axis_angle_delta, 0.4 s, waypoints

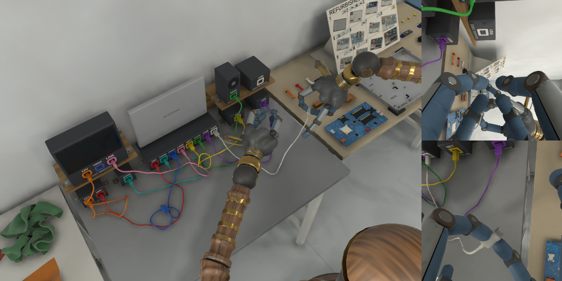R 672 -238 144, 36 36 -86, -62 -60 -51, 11, tips 0 -15 161, 116 0 176, 0 16 161, -115 0 177. L 715 -80 187, 59 -81 -4, 57 38 73, 25, tips 0 22 179, 22 0 179, 0 -22 179, -22 0 178. Base. Camera 87 530 1184, 52 -30 -80, -56 -83 -5

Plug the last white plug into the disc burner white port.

right position: 0.3 0.6 2.2; rotation: 0.73 -0.60 0.34 23.4; gripper: 0.0; thumb: 0.0 0.9 -0.7; index: 0.0 0.0 0.0; middle: 0.0 -1.5 -1.0; ring: 0.0 0.0 0.0
left position: -2.3 -6.7 -0.2; rotation: -0.85 0.28 -0.45 8.4; gripper: 2.4; thumb: 0.0 0.0 -0.1; index: 0.0 0.0 0.0; middle: 0.0 0.0 -0.1; ring: 0.0 0.0 0.0
base: 0.0 0.0 0.0
